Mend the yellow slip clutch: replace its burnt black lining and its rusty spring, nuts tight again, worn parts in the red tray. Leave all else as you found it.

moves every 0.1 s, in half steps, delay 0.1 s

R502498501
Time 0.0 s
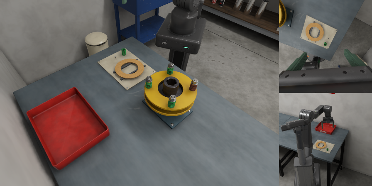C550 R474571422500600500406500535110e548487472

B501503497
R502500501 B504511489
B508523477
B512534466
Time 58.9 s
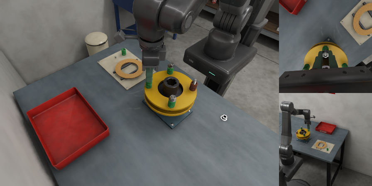C550 R510606353499600500480500598016e572495398

R503500504501382498500
R503500504501382498500
R503500504500384500500
R503500504500384500500
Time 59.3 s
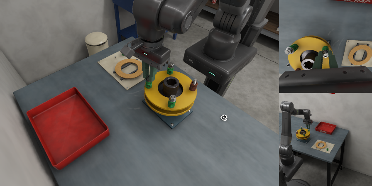C550 R510606352500600500417500557016e572495398

R503500504500384500500
R503500504500384500500
R503500504500382500500
R503500504500382500500
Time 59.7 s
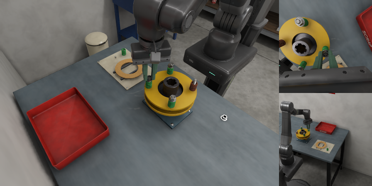C550 R510606352500600500404500474016e572495398

R501500503500384500500
R501500503500384500500
R501500503500384500500
R501500503500382500500
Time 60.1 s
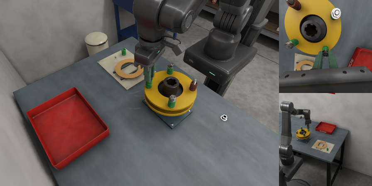C550 R510606353500600500458500409016e572495398

R501500503500390500510
R501500503500432500509
R501500503500476500500
hold
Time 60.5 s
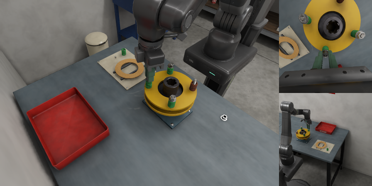C550 R510606353500600500529500404016e572495398

R499500502500500500500
hold
R502498501500508500500
R504498502500548500500
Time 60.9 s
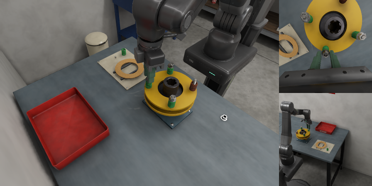C550 R510606353500600500531500405025e572495398

R502498501500592500500
R502498501500614500500
R501498503500616500500
R501498503500616500500
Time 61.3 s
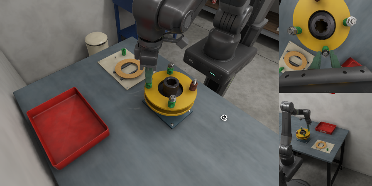C550 R510606353500600500464500407025e572495398

R501498503502616501500
R502498501502618501500
R502500501500618500500
R502500501499616502500
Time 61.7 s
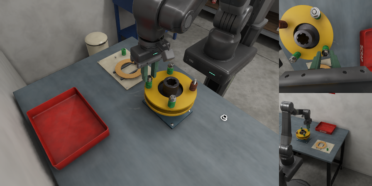C550 R510606353500600500405500467025e572495398

R501498503500616500500
R502498501500616500500
R501498503500618500500
R502500501500618500500
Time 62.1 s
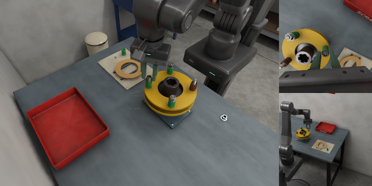C550 R510606353500600500414500551025e572495398

R501498503500616500500
R502498501500616500500
R502498501500616500500
R502500501500616500500
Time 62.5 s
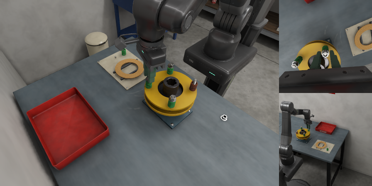C550 R510606353500600500473500596025e572495398

R501500503500618500500
R501498503499618502500
R501498503499616502500
R504498502500616500500
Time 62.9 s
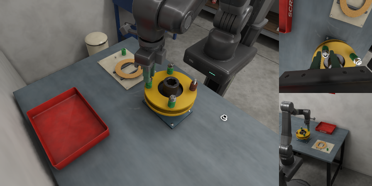C550 R510606353500600500557500582025e572495398

R502498501500618500500
R502498501500618500500
R501500503500608500483
R501500503500568500500
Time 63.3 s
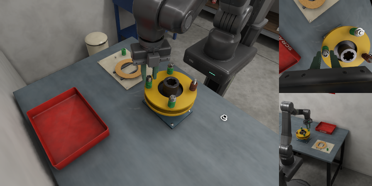C550 R510606353500600500600500509025e572495398

hold
hold
R502498501500500500500
hold
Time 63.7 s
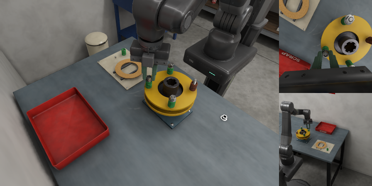C550 R510606353501600500598500479016e572495398

R502498501500492500500
R502498501500452500500
R502498501500410500500
R502498501500390500500
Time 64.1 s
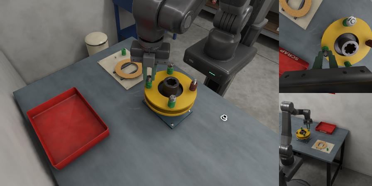C550 R510606353500600500600500503016e572495398

R502498501500388500500
R502498501498386499500
R502498501498386499500
R504498502500386500500
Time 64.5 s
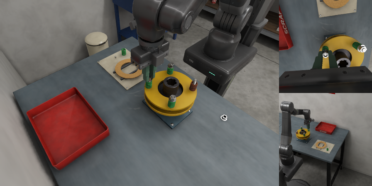C550 R510606353500600500572500570016e572495398

R504498502500386500500
R504498502500386500500
R504498502500386500500
R503498504500386500500
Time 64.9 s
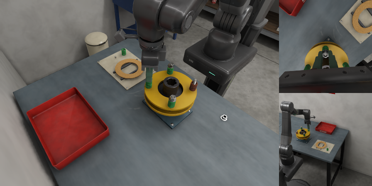C550 R510606353500600500484500599016e572495398

R503498504500386500500
R503498504500386500500
R503498504501386498500
R503498504500386500500
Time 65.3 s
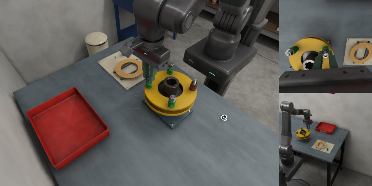C550 R510606353499600500422500562016e572495398

R503498504500386500500
R503498504500386500500
R503498504500386500500
R501498503502386501500
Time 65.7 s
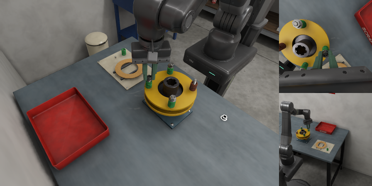C550 R510606353500600499402500482016e572495398

R501498503502386501500
R501498503500386500500
R501498503500386500500
R501498503500386500500
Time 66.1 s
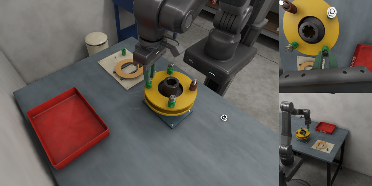C550 R510606353500600500458500409016e572495398

R501496503500394500500
R501494503500432500500
R502492501
hold
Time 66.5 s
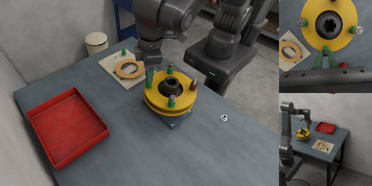C550 R510605353500600500517500402016e572495398

R502496501
hold
hold
R501482503500502500500
R503468499500510500500
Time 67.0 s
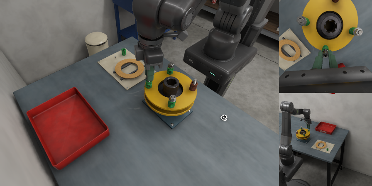C550 R510604353500600500519500402016e573494399

R516468481500530500500
R532476455500552500500
R551486429500576500500
R564496411500596500500
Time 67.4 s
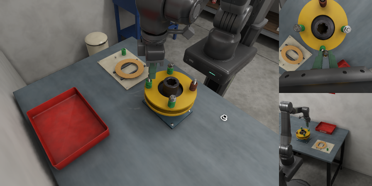C550 R513599348500600500497500400016e575493399

R568508404500606500500
R567522405500608500500
R565538409498608499500
R561550414498608499500
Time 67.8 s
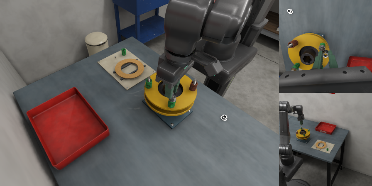C550 R527600328500600501430500429016e579496389

R554568424500608500500
R547582434500608500500
R538596447497608501500
R529604463497608501500
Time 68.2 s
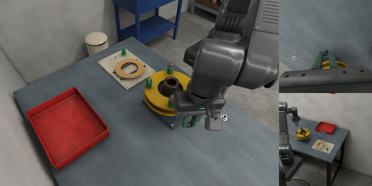C550 R539615310500600501400500501016e580504374

R517606477498602499500
R510600489498590499500
R504574497499558502500
R501544503499524502500
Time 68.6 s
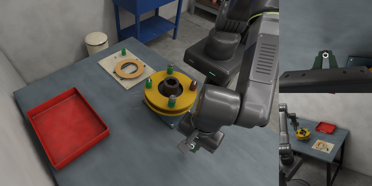C550 R543640303500600500431500573016e579517359

R500522504
R500512504500502500515
R499504502
hold
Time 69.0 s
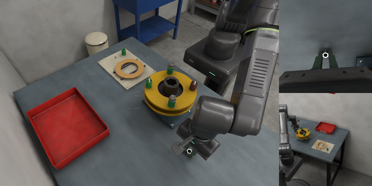C550 R543645304499600500436499577016e578519357

hold
hold
R501498503
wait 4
R498498504
hold
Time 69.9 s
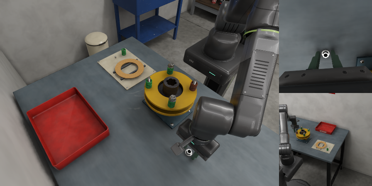C550 R543645303499600501436499577031e578519357

R498498504
hold
hold
R501474503498504499500
R500448504498514499500
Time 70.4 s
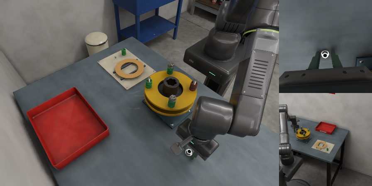C550 R543645304500600501436499577031e578519357

R498418514500538500500
R496398527500564500500
R491390547500576500500
R489394566500580500500
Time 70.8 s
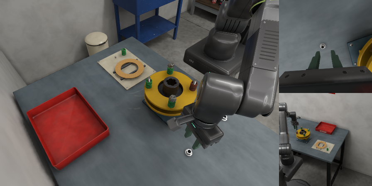C550 R542626307500600500466500594031e580510366

R486406582500582500500
R482420593500582500500
R482434604501582498500
R479446610501582498500
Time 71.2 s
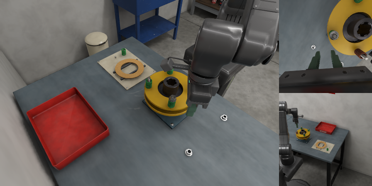C550 R539607325500600500526500597031e583497385

R479458616502582501500
R479470620502582501500
R480484623500580500500
R479498620500578500500
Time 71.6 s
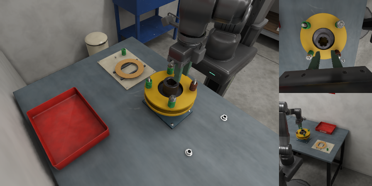C550 R534599354500600500581500558031e588488409

R481516602502570501500
R487530575502556501500
R492538540502530501500
R498536514500510500477
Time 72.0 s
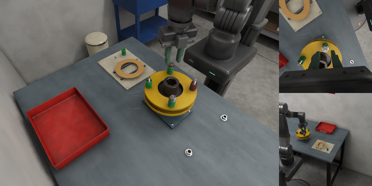C550 R531604370500600500598500521031e588487414

R499522502
R500506500
hold
hold
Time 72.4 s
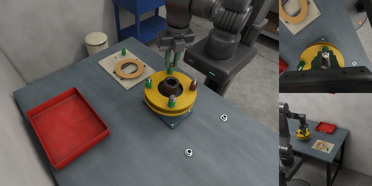C550 R531607371500600500598500520016e587487413

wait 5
R501500498
hold
hold
R501500498500450500500
R501500498500402500500
R501500498500382500500
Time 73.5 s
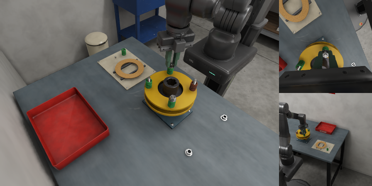C550 R531607371500600500594500533016e586487413

R501500498500382500500
R501500498500382500500
R503500499500382500500
R503500499500382500500
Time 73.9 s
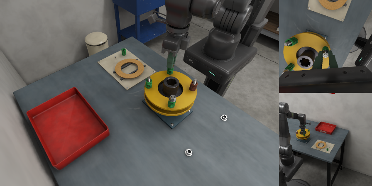C550 R531607370500600500526500597016e587487413

R503500499500382500500
R503500499500380500500
R502500501500380500500
R502500501500382500500
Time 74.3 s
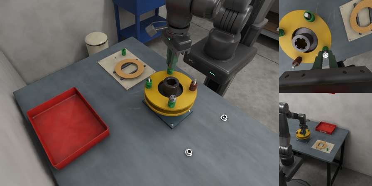C550 R531607370500600500442500581016e587487413

R502500501500384500500
R502500501500384500500
R502500501500382500500
R502500501500382500500
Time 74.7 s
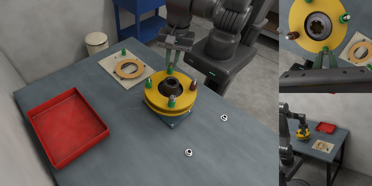C550 R531607370500600500400500508016e587487413

R499500502500384500500
R499500502500384500500
R499500502500384500500
R500500500500382500500
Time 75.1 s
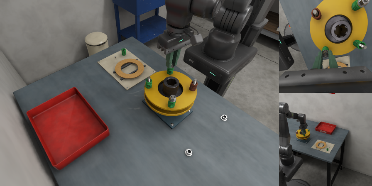C550 R531607370500600500423500437016e587487413

R500500500499382502500
R500500500499384502500
R498500499500392500510
R498500499500432500509
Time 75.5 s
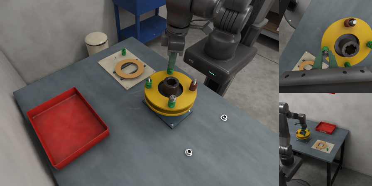C550 R531607370500600500499500400016e587487413

R498500499499474502500
hold
R502500501500508500500
R502500501500550500500
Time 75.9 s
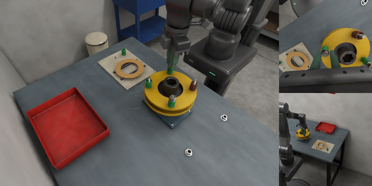C550 R531607370500600500529500404025e587487413

R502498501500592500500
R501498503500612500500
R499500502500616500500
R500500500500618500500
